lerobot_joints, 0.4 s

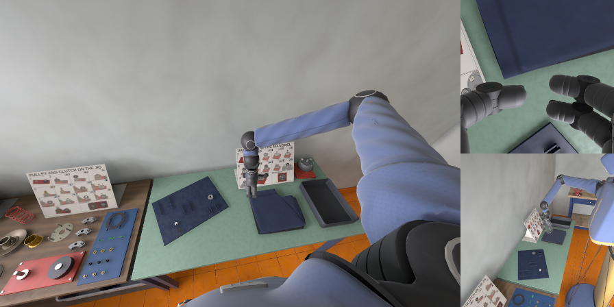R joints 86 48 -115 117 -73 -13 5, 583 -304 943, -6 -10 -99, -89 45 1, 21, tips 0 -23 159, 15 21 161, -15 21 160. Torso joints 914. Base. Camera 136 -32 1734, 69 -21 -69, -29 -96 0
{"j1.pos": 86.3, "j2.pos": 47.7, "j3.pos": -115.1, "j4.pos": 116.5, "j5.pos": -73.1, "j6.pos": -13.5, "j7.pos": 4.9, "grip.pos": 14, "thumb_x.pos": 0.0, "thumb_y.pos": -22.6, "thumb_z.pos": 158.7, "index_x.pos": 15.2, "index_y.pos": 21.5, "index_z.pos": 160.6, "middle_x.pos": -15.2, "middle_y.pos": 21.1, "middle_z.pos": 159.9, "t1.pos": 914.0, "forward.pos": 0.0, "left.pos": 0.0, "turn_left.pos": 0.0}

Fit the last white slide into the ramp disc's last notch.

{"j1.pos": 84.6, "j2.pos": 37.3, "j3.pos": -114.2, "j4.pos": 114.6, "j5.pos": -72.2, "j6.pos": -12.5, "j7.pos": 24.1, "grip.pos": 14, "thumb_x.pos": 0.0, "thumb_y.pos": -22.1, "thumb_z.pos": 158.8, "index_x.pos": 15.2, "index_y.pos": 21.2, "index_z.pos": 160.5, "middle_x.pos": -15.2, "middle_y.pos": 21.2, "middle_z.pos": 159.8, "t1.pos": 913.2, "forward.pos": 0.0, "left.pos": 0.0, "turn_left.pos": 0.0}
